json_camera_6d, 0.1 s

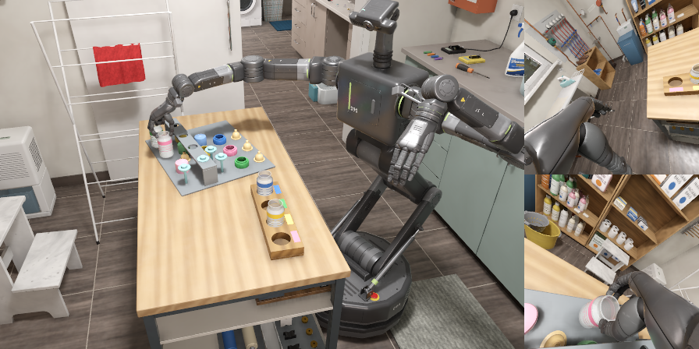R -403 -166 1764, 2 83 56, -99 8 -8, 40, tips 15 17 124, 24 72 125, 6 72 125, -10 40 63, -21 39 57. L 374 -15 1151, 2 83 55, 65 -43 62, 96, tips 15 12 123, 21 -106 124, 4 -106 125, -13 -107 122, -28 -104 102. Base. Camera 950, -2 -83 -55
{"right": {"position": [-0.403, -0.166, 1.764], "rotation": [0.115, 0.554, -0.825, -0.993, 0.083, -0.082], "gripper": 0.040, "thumb": [0.015, 0.017, 0.124], "index": [0.024, 0.072, 0.125], "middle": [0.006, 0.072, 0.125], "ring": [-0.010, 0.040, 0.063], "little": [-0.021, 0.039, 0.057]}, "left": {"position": [0.374, -0.015, 1.151], "rotation": [-0.757, -0.351, 0.551, 0.653, -0.429, 0.624], "gripper": 0.096, "thumb": [0.015, 0.012, 0.123], "index": [0.021, -0.106, 0.124], "middle": [0.004, -0.106, 0.125], "ring": [-0.013, -0.107, 0.122], "little": [-0.028, -0.104, 0.102]}, "base": [0.000, 0.000, 0.000]}

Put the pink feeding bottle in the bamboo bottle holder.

{"right": {"position": [-0.399, -0.203, 1.732], "rotation": [0.176, 0.545, -0.820, -0.984, 0.116, -0.133], "gripper": 0.025, "thumb": [0.017, 0.039, 0.119], "index": [0.023, 0.062, 0.123], "middle": [0.006, 0.059, 0.121], "ring": [-0.010, 0.040, 0.061], "little": [-0.020, 0.039, 0.055]}, "left": {"position": [0.374, -0.016, 1.151], "rotation": [-0.757, -0.353, 0.550, 0.653, -0.429, 0.624], "gripper": 0.096, "thumb": [0.015, 0.012, 0.123], "index": [0.021, -0.106, 0.124], "middle": [0.004, -0.106, 0.125], "ring": [-0.013, -0.107, 0.122], "little": [-0.028, -0.104, 0.102]}, "base": [0.000, 0.000, 0.000]}
